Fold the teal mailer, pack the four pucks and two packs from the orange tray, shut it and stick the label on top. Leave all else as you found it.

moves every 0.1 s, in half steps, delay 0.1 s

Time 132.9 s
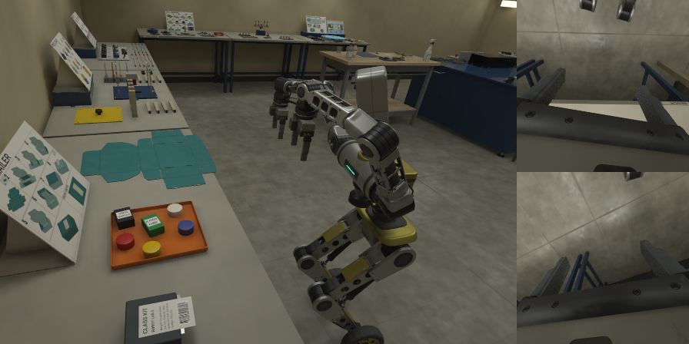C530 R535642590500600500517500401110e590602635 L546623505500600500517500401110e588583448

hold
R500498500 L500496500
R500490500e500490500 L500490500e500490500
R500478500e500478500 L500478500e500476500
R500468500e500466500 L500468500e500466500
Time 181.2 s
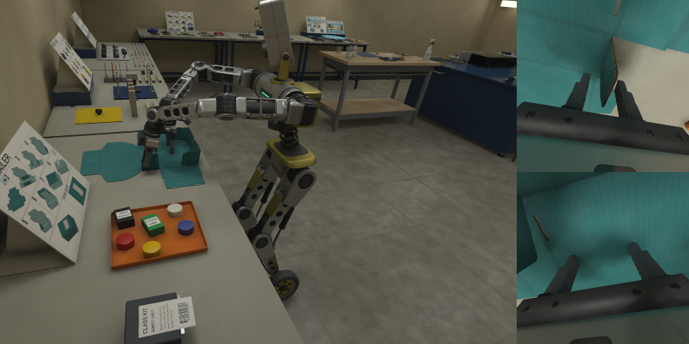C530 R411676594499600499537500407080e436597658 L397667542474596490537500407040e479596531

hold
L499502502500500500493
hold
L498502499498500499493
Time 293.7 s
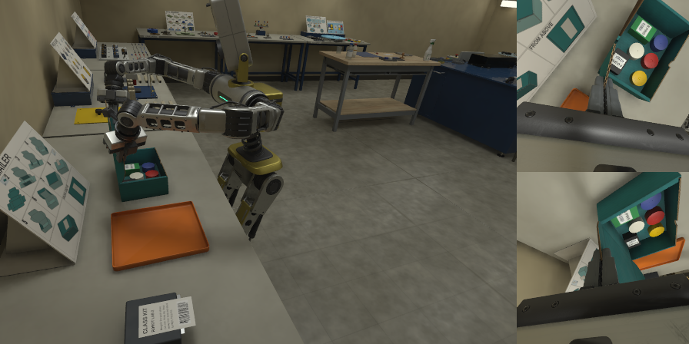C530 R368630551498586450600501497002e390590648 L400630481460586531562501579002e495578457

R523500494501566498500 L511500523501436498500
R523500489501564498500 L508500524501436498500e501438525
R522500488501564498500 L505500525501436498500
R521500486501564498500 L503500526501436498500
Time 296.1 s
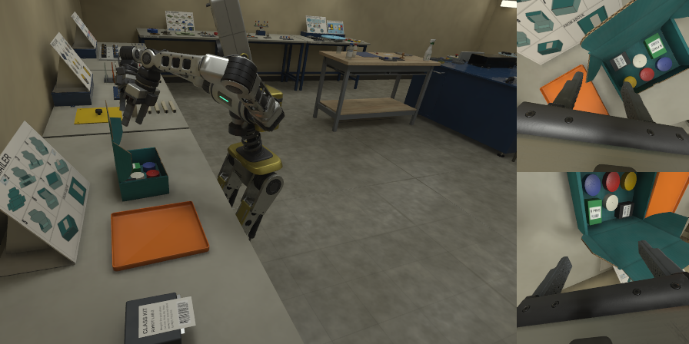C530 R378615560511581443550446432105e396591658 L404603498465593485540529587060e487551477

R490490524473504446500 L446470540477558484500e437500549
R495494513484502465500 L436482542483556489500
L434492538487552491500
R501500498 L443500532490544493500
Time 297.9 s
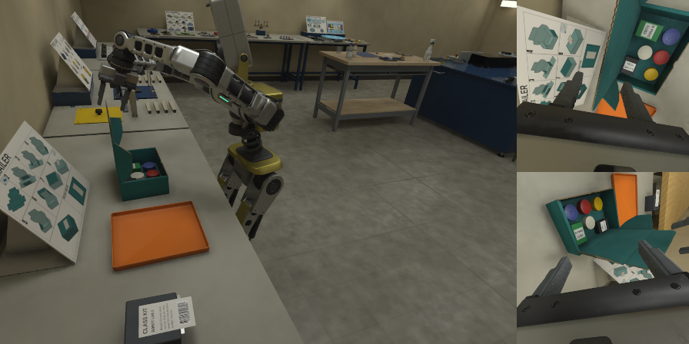C530 R376613564532565431527424442105e397594661 L384602511472594479585534540060e464557495

L497550501480492490460
L517534506489496495460
L534520513496498498460
L526508511500500500470
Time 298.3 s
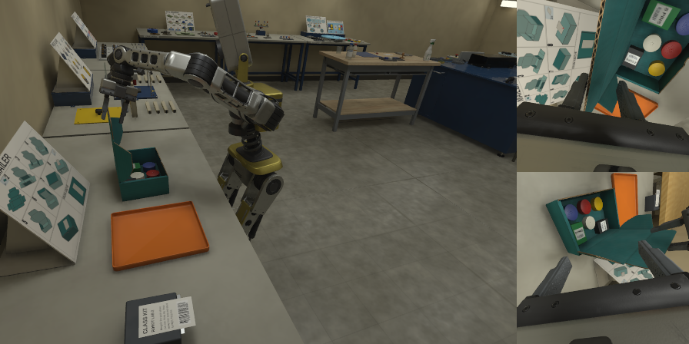C530 R376614564532565431527424442105e397594661 L385611512479592467585534540021e462557497

L509504505499500502500
L502502501495500515500
L505504503487500529500e530468493
L507504504486500531500
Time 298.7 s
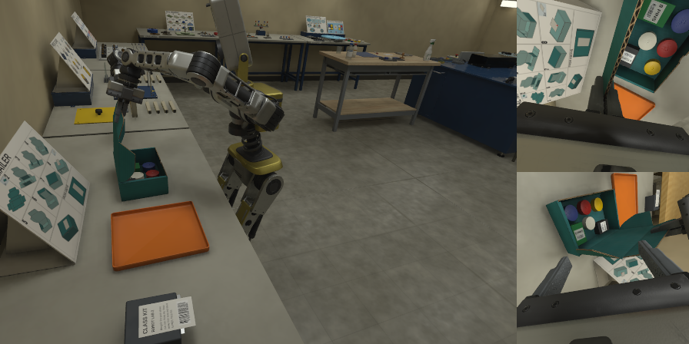C530 R376614564532564431527424442105e397594661 L388612513473589464583541539002e466554496

L505504503488500528500
L502506501488500528500
L504506502488500528500
L505508503489502526500
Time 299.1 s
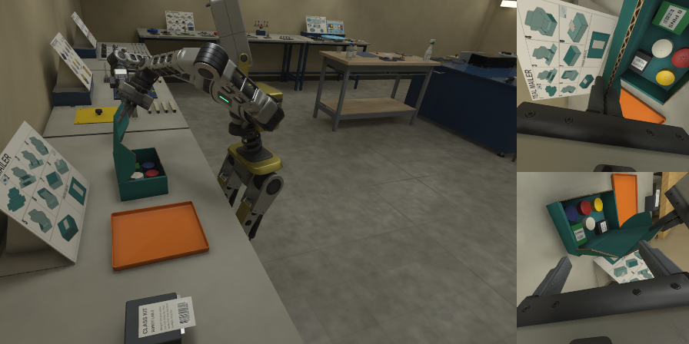C530 R376614564532564431527424442105e397594661 L390613513455578456572561534002e470549497

L504508502489502526500
L502508501489500526500
L502510501489500526500
L502510501487500525500
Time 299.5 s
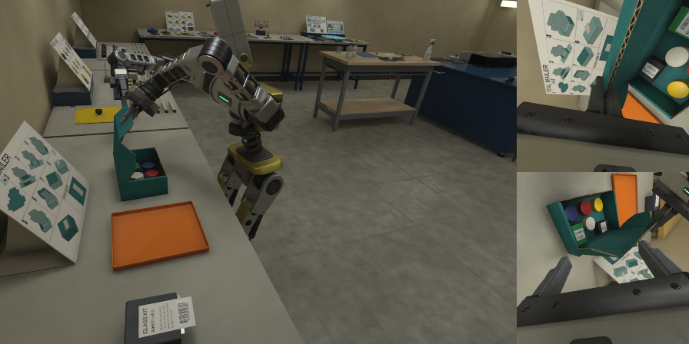C530 R377614564532564431527424442105e397594661 L391614514441563450558576527002e471546500

L502512501487500525500
L502512501488500523500
L502514501488498523500e485502530
L501514498488498523500
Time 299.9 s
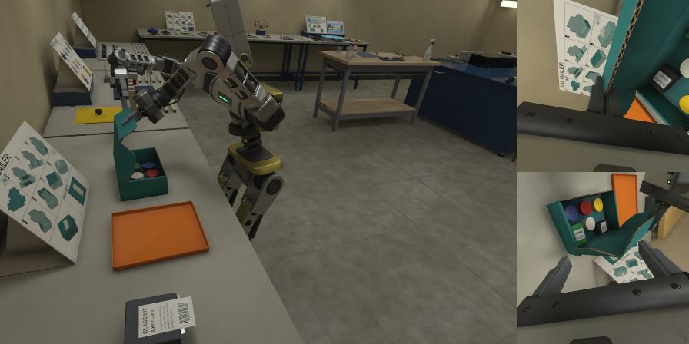C530 R377614564532565431527424442105e397594661 L392615514430545445542589519002e469546505

L501516498488498523500
L501516498488498523500e467528517
L500518500488498523500e462540505
L498518499488498523500e459546497
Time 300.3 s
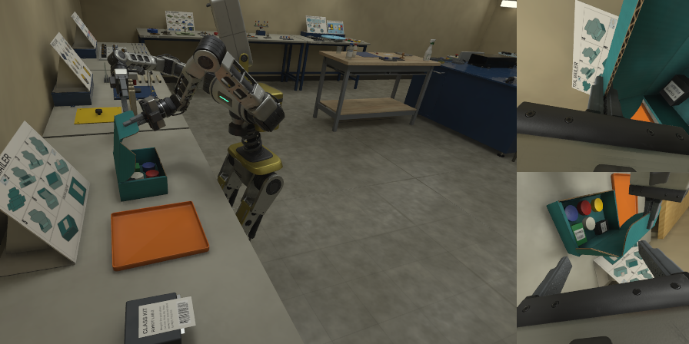C530 R377613564532565431527424442105e397594661 L392616515422524442523597510002e463550509

L499518497489498521500e462550496
L499520497490498520500e465544507
L499520497491498518540
L498518499495498509540
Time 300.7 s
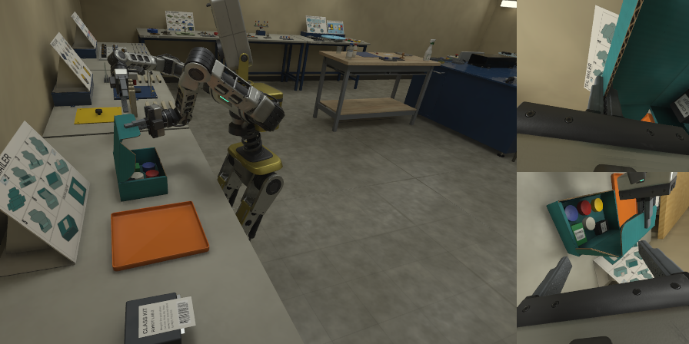C530 R377613564532565431527424442105e397594661 L392618515420503441502600501002e456559511

L496514498500498500540
L498502499501498498511
L500504500
L502522501
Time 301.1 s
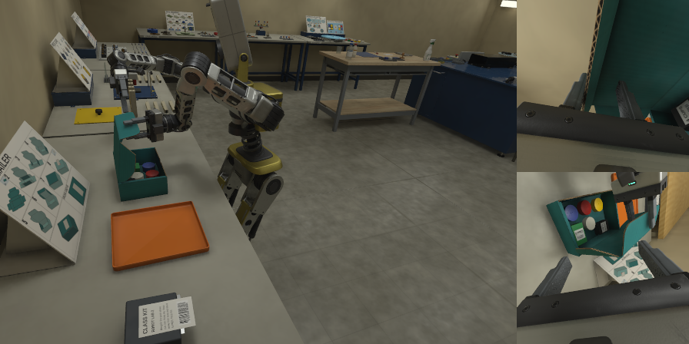C530 R377614564532565431527424442105e397594661 L392619515420500440500600500044e455560511

L500542500500500500500
L493542496e480542495
L486536493e484542478
L479536489e487536482
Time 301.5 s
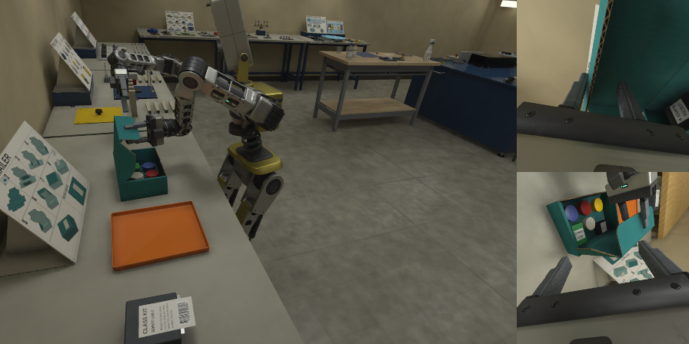C530 R377613564532565431527424442105e397594661 L391625514420499440498600500045e452567510

L475534487e489528495
L479530489e493524492
L484520492e495520488
L489512495e496514489
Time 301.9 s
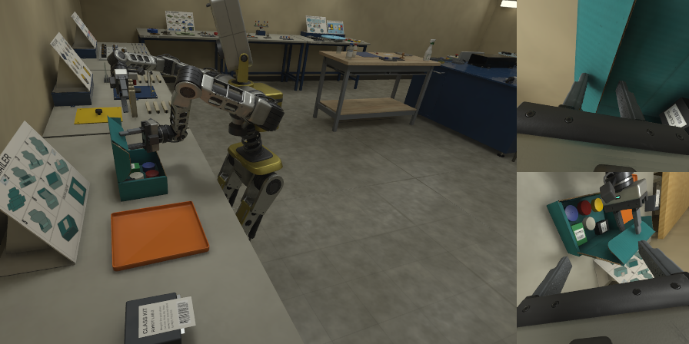C530 R377614564532565431527424442105e397594661 L387630512420499440499600500045e450572508

hold
hold
hold
R494510468500502500500 L530488506504500488500
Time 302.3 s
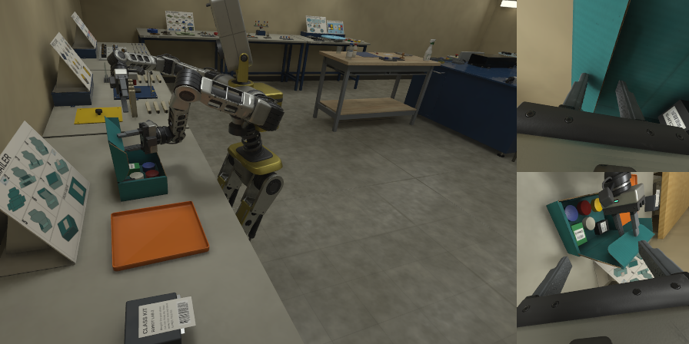C530 R377614564532565431527424442105e397594661 L386631512420500440499600500044e450573507

R489518438500504500500 L563470514509500478500
R492522436 L588452516514502469500
R498522452e484494470 L598444509515504461540
R499514475e491494482 L583452486516518454540
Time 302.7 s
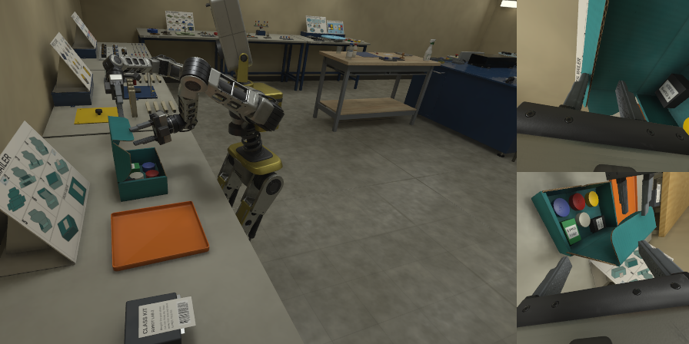C530 R375618552531565430526424441105e392593653 L403622515421523443522597509062e461557499

R500504491 L560466461517532448540
L545474447517540444521
L536478447516544446500e676480405
L525482455517540453500e638492444
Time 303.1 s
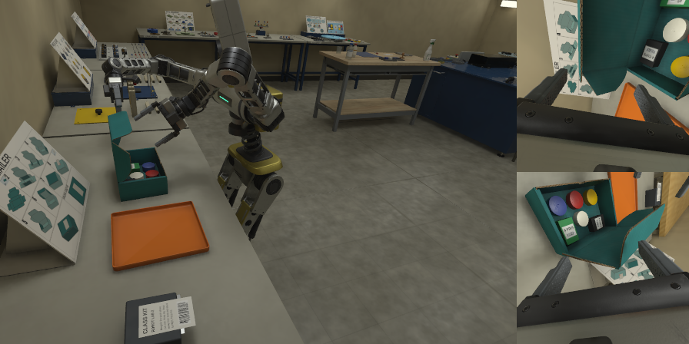C530 R375619551531565430526424441105e392593652 L414616505426560469561579509105e496548475

L515484463515534461500e590508465
L506488467513536466500e556540452
L501492467511548479500e542584430
L500496464511560492500e539612423
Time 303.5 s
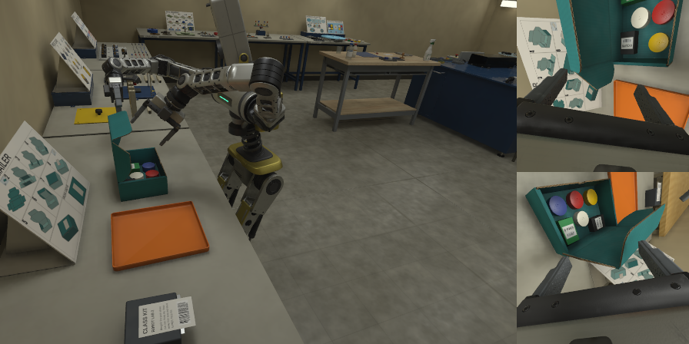C530 R375619551531564430526424441105e392593652 L416613497438578497578562495105e511557463

L496500464510566503500e531620435
L489500468509568509500e515610454
L485504468508568511500e493594470
L480504468510570512500e471572483
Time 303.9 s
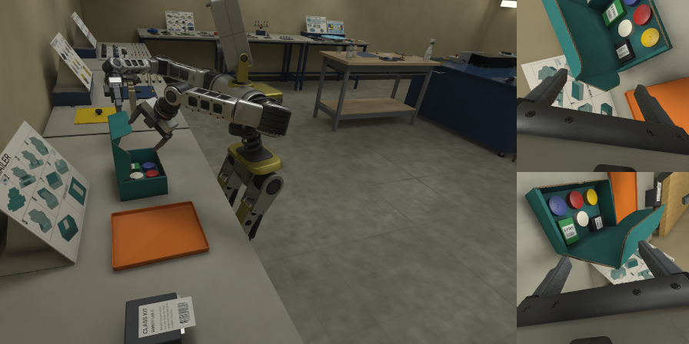C530 R375619551531565430526424441105e392593652 L414613490442575533565567464105e515580452

L476506472510572512500e449550494
L475508478512570513500e431534503
L471510486510562512500e419528510
L468512493507550508500
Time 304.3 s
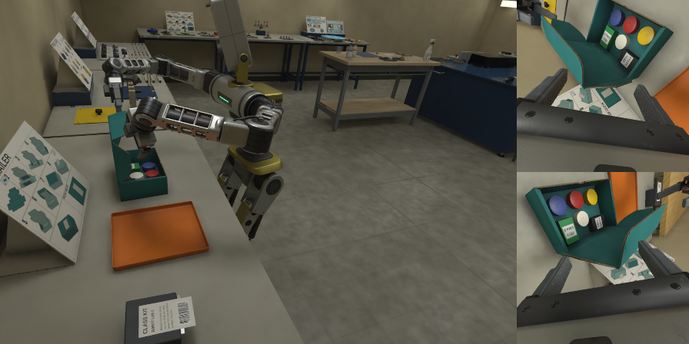C530 R375619551531565430526424441105e392593652 L409615484462566564535575444105e501589453

L466520505504528504500
L468522515
L483514512
L494504504
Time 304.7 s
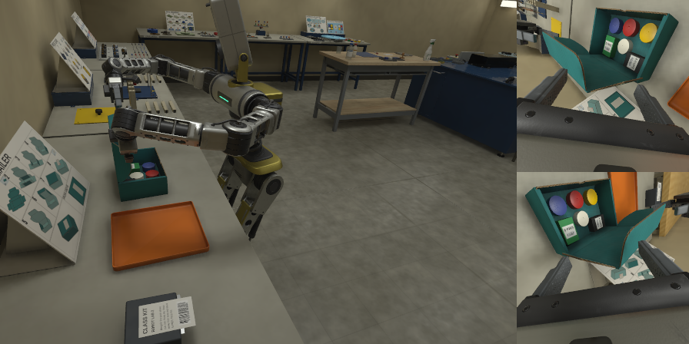C530 R375619551531565430526424441105e392593652 L403618486469564570526577442105e491592455

hold
hold
R500500496 L499500506
R503500490500498500500 L498500513500498500500
R507500486 L499500515
